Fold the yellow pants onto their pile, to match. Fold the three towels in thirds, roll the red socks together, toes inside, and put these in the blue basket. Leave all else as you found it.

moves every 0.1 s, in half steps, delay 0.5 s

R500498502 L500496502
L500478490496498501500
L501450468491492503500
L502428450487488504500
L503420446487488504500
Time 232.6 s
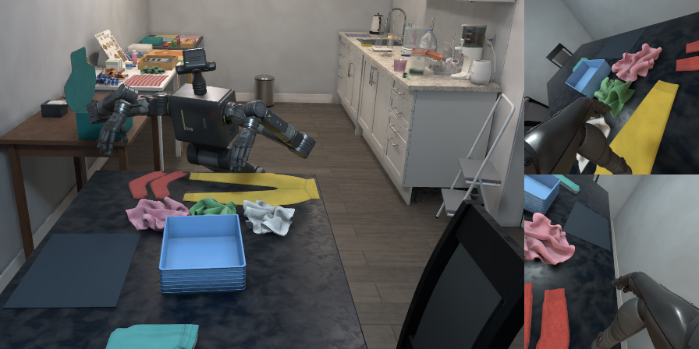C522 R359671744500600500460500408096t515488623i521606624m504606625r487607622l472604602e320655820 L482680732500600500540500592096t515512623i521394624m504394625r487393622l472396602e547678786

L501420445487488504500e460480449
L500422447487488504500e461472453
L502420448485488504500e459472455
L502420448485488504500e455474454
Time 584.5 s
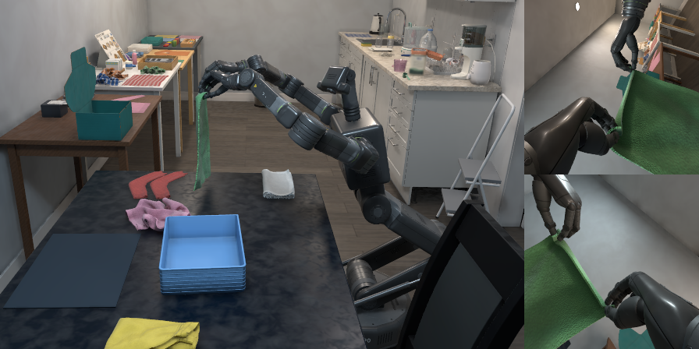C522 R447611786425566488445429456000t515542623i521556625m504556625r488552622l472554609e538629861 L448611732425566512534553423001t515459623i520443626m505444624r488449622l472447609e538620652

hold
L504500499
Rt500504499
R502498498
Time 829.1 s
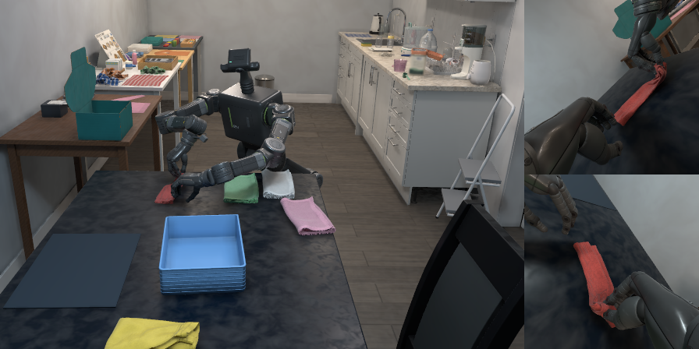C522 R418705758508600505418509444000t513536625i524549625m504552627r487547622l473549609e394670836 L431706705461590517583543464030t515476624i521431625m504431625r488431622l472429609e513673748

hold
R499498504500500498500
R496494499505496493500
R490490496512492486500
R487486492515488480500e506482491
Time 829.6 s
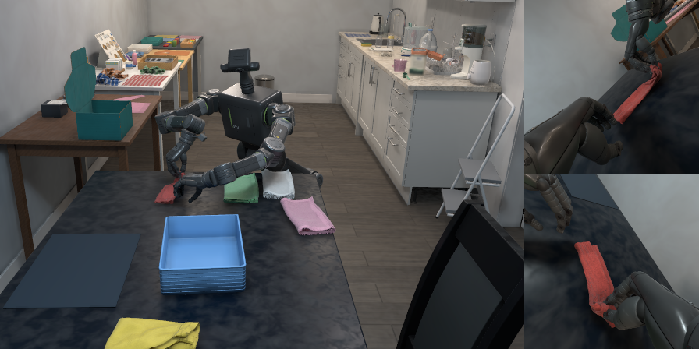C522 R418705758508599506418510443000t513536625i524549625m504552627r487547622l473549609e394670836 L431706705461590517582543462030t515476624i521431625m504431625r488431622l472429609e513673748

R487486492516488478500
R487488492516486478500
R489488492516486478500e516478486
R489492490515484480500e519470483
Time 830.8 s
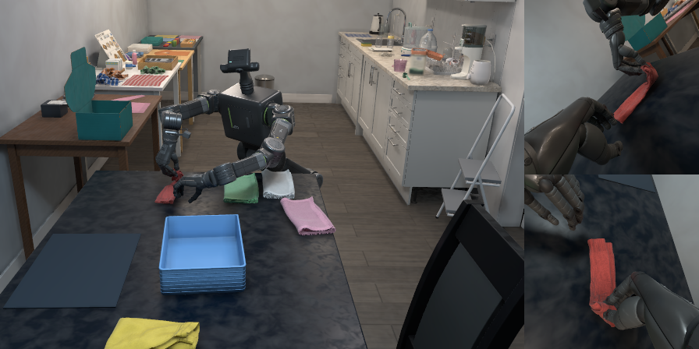C522 R413702753531589534439546435000t513536625i523549625m504552626r487547622l473549609e400660831 L431706705461590517582543462030t515476624i521431625m504431625r488431622l472429609e513673747

R499498506
hold
hold
hold
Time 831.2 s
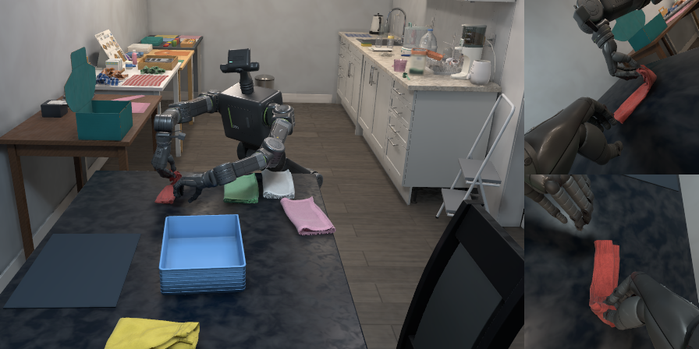C522 R412701750533583545451556433000t513536625i523549625m504552626r487547622l473549609e413654824 L431706705461590517582543462030t515476624i521431625m504431625r488431622l472429609e513673747

hold
R501498508
R500498510
hold
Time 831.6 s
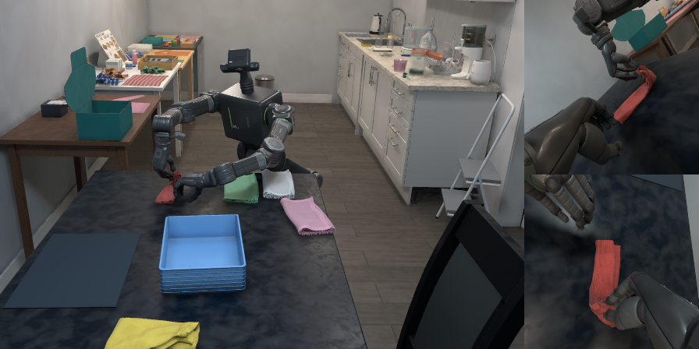C522 R411702750533583546452556433000t513536625i523549625m504552626r487547622l473549609e415654823 L431706705461590517582543462030t515476624i521431625m504431625r488431622l472429609e513673748

hold
hold
R501498516496498501500 L503496507
R503498529493498503500e427510537 L506496511
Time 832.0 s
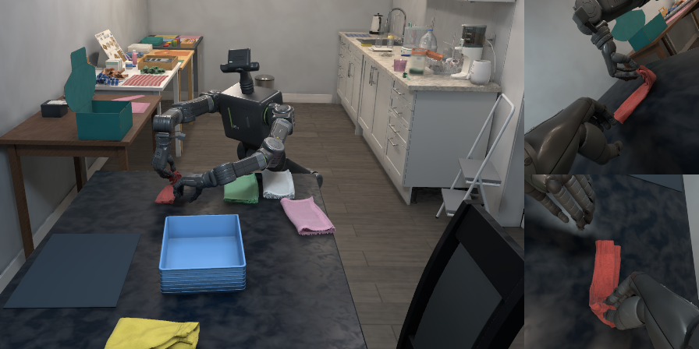C522 R412701750533583546452556433000t513536625i523549625m504552626r487547622l473549609e415654823 L431706705461590517582543462030t515476624i521431625m504431625r488431622l472429609e513673748

R501500541491498505500e416504545 L508496515
R503498541491496505500e432494544 L507496517e521500497
R506500552489496508500e429492551 L511496518e525500496
R506502562487494508500e428496559 L513496522500498498500
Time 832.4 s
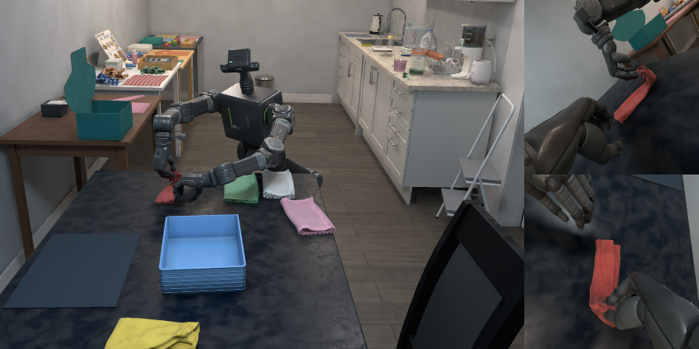C522 R411702751533583546452556433000t513536625i523549625m504552626r487547622l473549609e413654824 L431706705461590517582543462030t515476624i521431625m504431625r488431622l472429609e513673748

R505502570489494506500e434500560 L511498534502494500500
R503498567493494503500 L507498546502492502500
R505496568498492502500 L506500552501490504500
R505496568498492500500 L505498554501488504500
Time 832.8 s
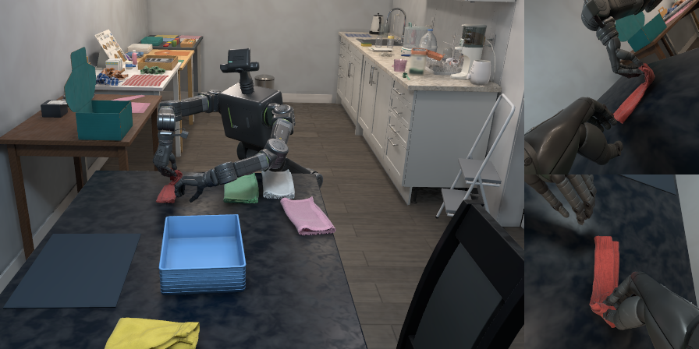C522 R412702757529586542451551429000t514536625i523549625m504552626r487547622l473549609e398655833 L432706707461591517582542462030t515476624i521431625m504431625r488431622l472429609e517674747

R503498567498492500500 L505498554502488502500
R501498559500494500500 L504498553502490502500
R500492524509494495500 L502500551
R498484486520492489500 L501502547500498502500
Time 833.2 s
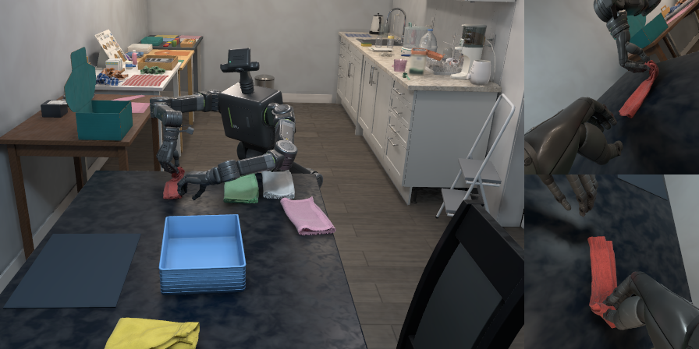C522 R412703769523590536451543424000t514536625i524550625m504552626r487547622l473549609e384654845 L434706713461590517583543465030t515476624i521431625m504431625r488431622l472429609e528676747

R497480459527492486500 L499502544
R497482457527492486500 L499502542
R498488461520490489500 L500498536
R498494465515488492500 L501496529
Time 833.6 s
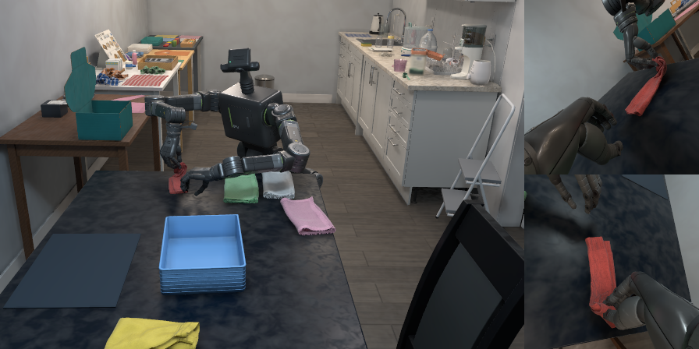C522 R413703781521591536455541421000t514536625i524550625m504552626r487547622l473549609e376655854 L435706723458589514585545472030t515476624i521431625m504431625r488431622l472429609e540678748

R498498465513486494500 L500498524
R499500467513488496500 L499498520
R501500480507492497500 L500498512
R501498494
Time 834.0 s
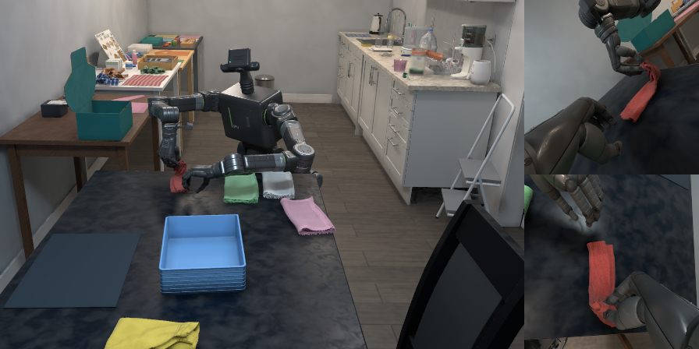C522 R413700776526582551463557427000t514536625i523549625m504552626r487547622l473549609e384654845 L435707732457589513585545473030t515476624i521431625m504431625r488431622l472429609e545679749

hold
hold
hold
R500498502
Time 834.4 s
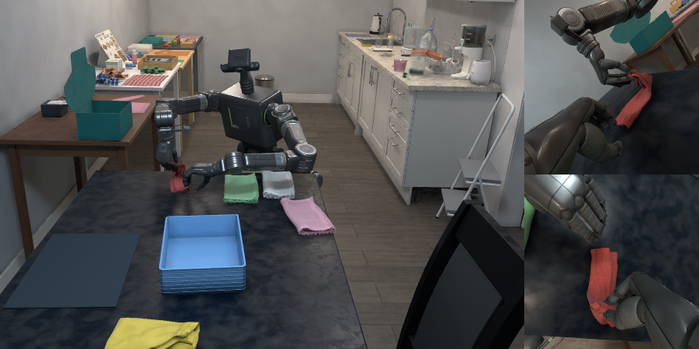C522 R412699769525575561472566430000t514536625i523549625m504552626r487547622l473549609e395653835 L435707737457589514585545473030t515476624i521431625m504431625r488431622l472429609e547679749

hold
L500498502
hold
hold
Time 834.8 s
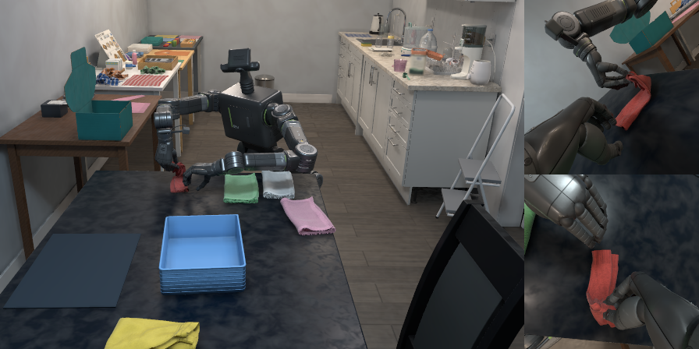C522 R412699768525574562474567430000t514536625i523549625m504552626r487547622l473549609e397653833 L435707737457589514585545473030t515476624i521431625m504431625r488431622l472429609e547679750

R504504499500492500500 L509496491500490500500
R507510495500484500500 L521494481500480500500e530484503
R511516492500478500500 L530492475500476500500
R509516491500478502500 L528490476500476500500
R509516491500478502500 L526492476500476500500
R507516493500480500500 L524492476500476500500
R510516489500478500500 L518494477500476500500
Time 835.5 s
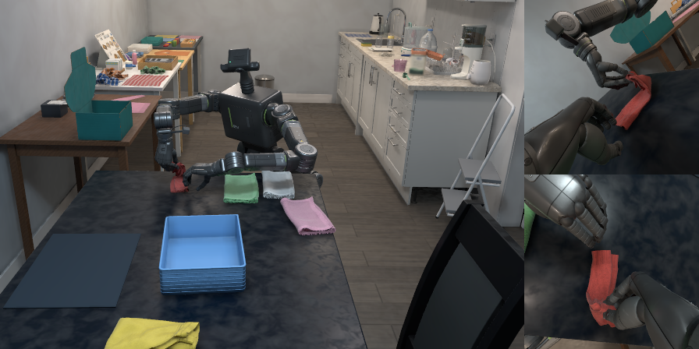C522 R412699768524574563475567430000t514536625i523549625m504552626r487547622l473549609e398653833 L435707736456589513585545475030t515476624i521431625m504431625r488431622l472429609e548679750

R510516485498478500500 L509496479500476500500
R511516484496478501500 L505498481500476500500
R508518485496478501500 L505500483500476500500
R508514485496482501500 L502498490498484500500
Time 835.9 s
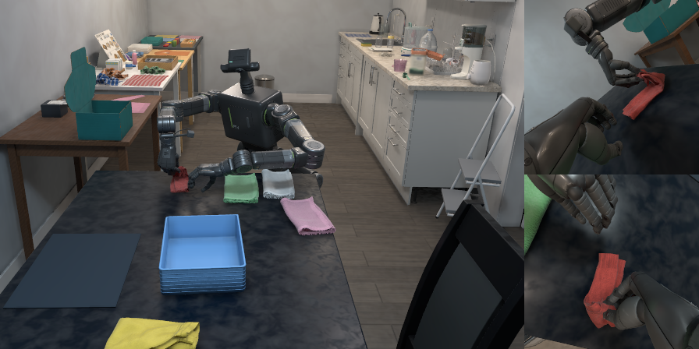C522 R414703765513574566485567427000t514536625i523550625m504552626r487547622l473549609e402655830 L441706731455589506588545490030t515476624i521431625m504431625r488431622l472429609e556675751

R506508487496488499500
R506506487494490499500 L500496502
R506506487494490499500
hold
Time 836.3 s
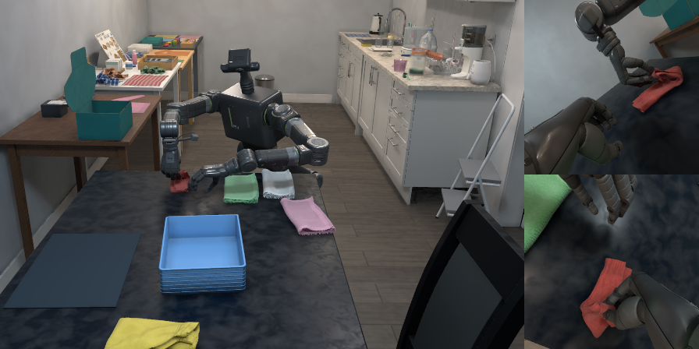C522 R415707762503575566496566425000t514536625i523550625m504552626r487547622l473549609e408657826 L444706725455589498589545505030t515476624i521431625m504431625r488431622l472429609e560672752

R502500500
hold
hold
hold
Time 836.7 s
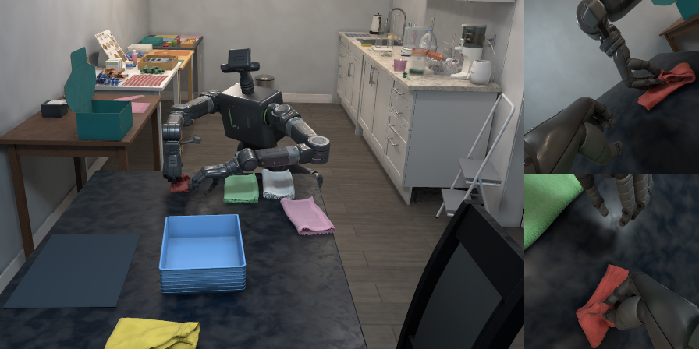C522 R417709758497577564504564424000t514536625i524550625m504552626r487547622l473549609e414658824 L444706723455589495588545511030t515476624i521431625m504431625r488431622l472429609e561671752

hold
hold
R500498502 L499498504
hold
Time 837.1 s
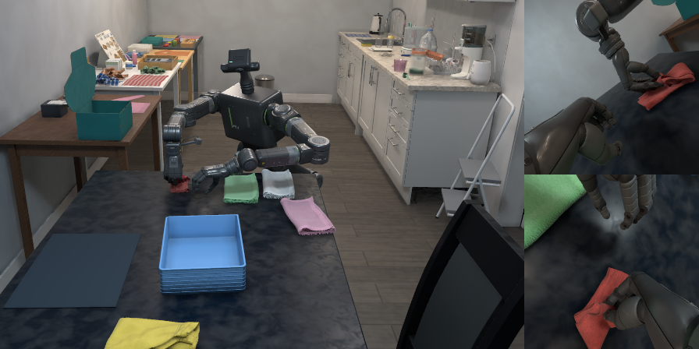C522 R417710757495577563506563423000t514536625i524550625m504552626r487547622l473549609e416658823 L444706723455589494588545511030t515476624i521431625m504431625r488431622l472429609e561671752

hold
L499496504
hold
hold
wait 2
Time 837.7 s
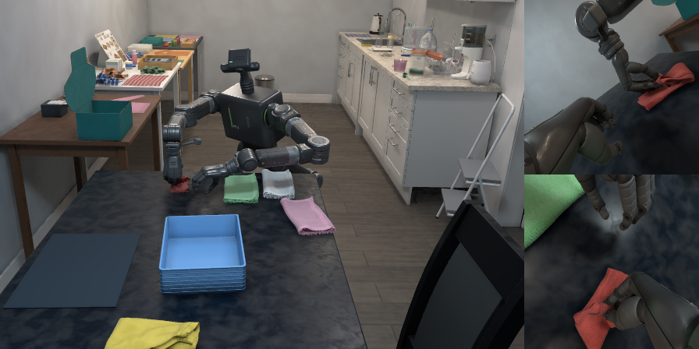C522 R417710757495577563506563423000t514536625i524550625m504552626r487547622l473549609e417658822 L444706723455589495588545511030t515476624i521431625m504431625r488431622l472429609e561671752

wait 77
R500498514
R498500524502502500500
R496500528502506498500
R496500524502506498500
R498498522502506500500e478496511
R498498522502506500500
R496496522502506500500
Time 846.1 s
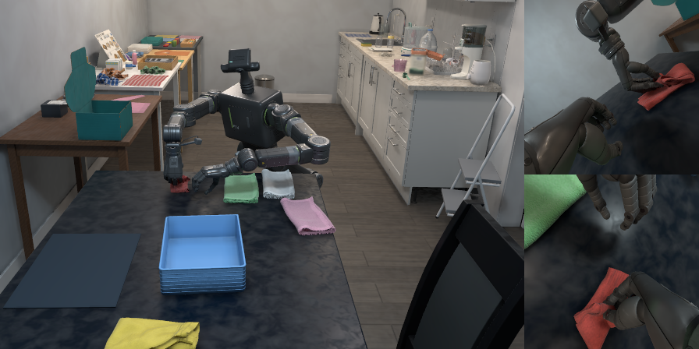C522 R417710758495577563506563423000t514536625i524550625m504552626r487547622l473549609e416658823 L444706723455589495588545511030t515476624i521431625m504431625r488431622l472429609e561671752

R496498522502506500500
R496498522502506500500
R496498522502506500500
R498498522502506498500
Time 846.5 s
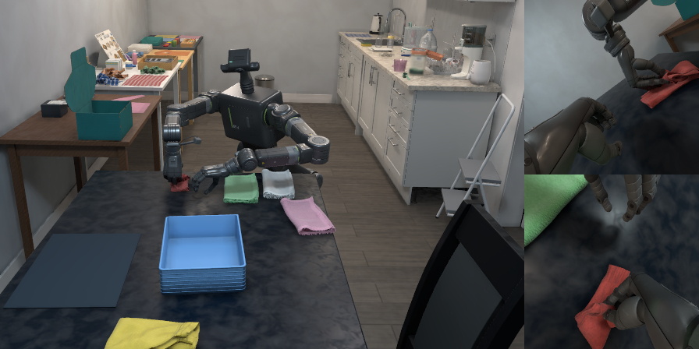C522 R416711762498576565503565424000t514536625i524550625m504552626r487547622l473549609e408659826 L444706724455589495588545511030t515476624i521431625m504431625r488431622l472429609e561671752

R499498520502506498500
R498498514
hold
hold
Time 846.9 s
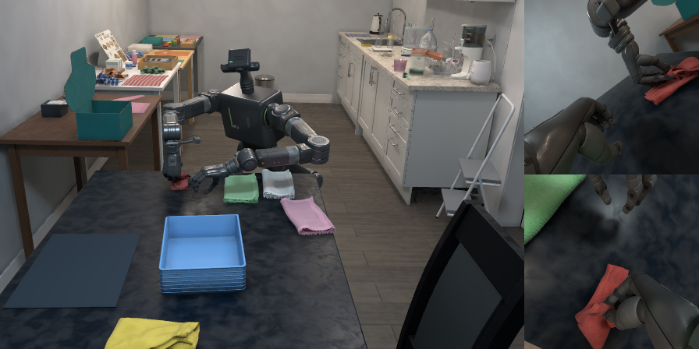C522 R416711766500575566499566425000t514536625i524550625m504552626r487547622l473549609e403658829 L444706723455589495588545511030t515476624i521431625m504431625r488431622l472429609e561671752

hold
hold
hold
hold
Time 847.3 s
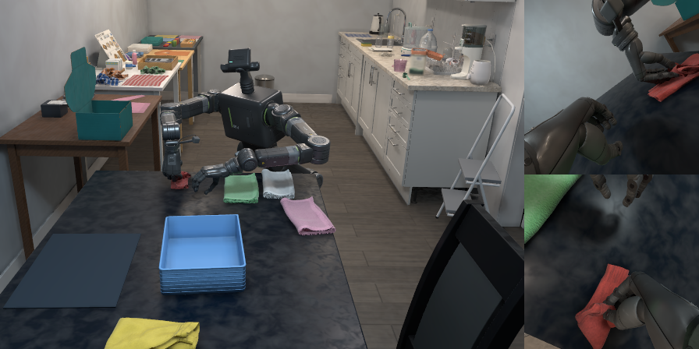C522 R415711768503575567497567425000t514536625i524550625m504552626r487547622l473549609e399659831 L444706724455589495588545511030t515476624i521431625m504431625r488431622l472429609e561671752

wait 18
R501492506502502500500
R501484506504502501500
R501480506506502501500
R501480508504504501500
R498488514504506499500
R497494520502508498500
R496498524502508500500
R498496526502508500500
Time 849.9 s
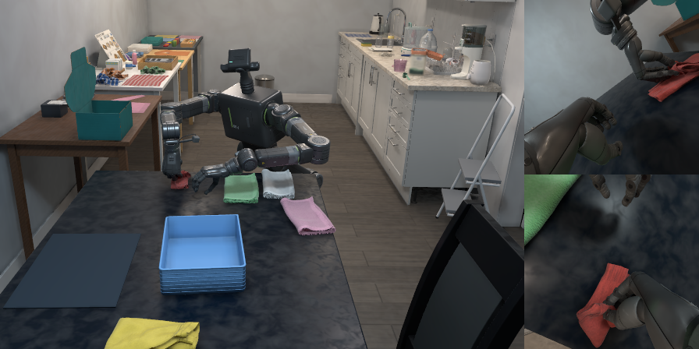C522 R416709769503573568496568427000t514536625i524550625m504552626r487547622l473549609e400658831 L444706724455589495588545511030t515476624i521431625m504431625r488431622l472429609e561671752

R496496524502508500500
R498498522502508498500
R497498516
hold
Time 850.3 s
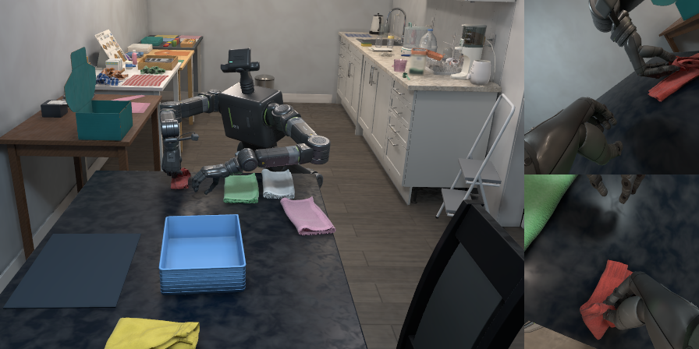C522 R415707771506572570493570429000t514536625i523550625m504552626r487547622l473549609e399657832 L444706723455589495588545511030t515476624i521431625m504431625r488431622l472429609e561671752

hold
hold
hold
hold
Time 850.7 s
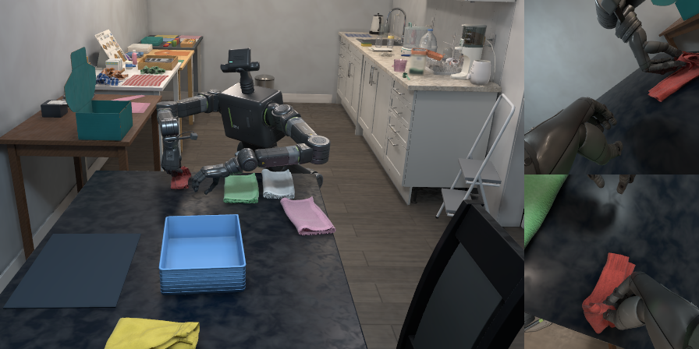C522 R415707776510571570490571430000t514536625i523550625m504552626r487547622l473549609e394658835 L444706724455589495588545511030t515476624i521431625m504431625r488431622l472429609e561671752

R500498500
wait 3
R498498510500502500500
R499498520500504500500
R498498524500504500500
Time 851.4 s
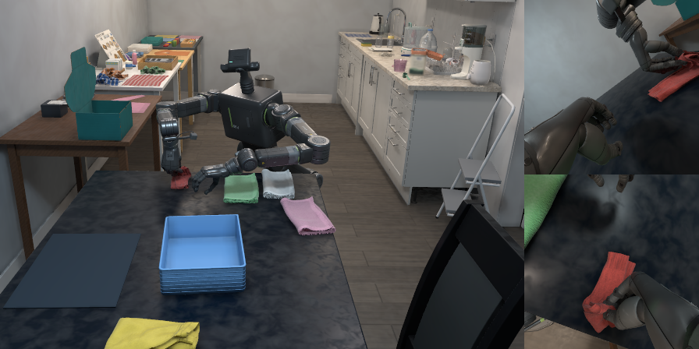C522 R415707776511570570490571430000t514536625i523550625m504552626r487547622l473549609e394658835 L444706724455589495588545511030t515476624i521431625m504431625r488431622l472429609e561671752

R498498524502504500500e486496512
R498498522502506500500
R499500520
R498506512
R500512500
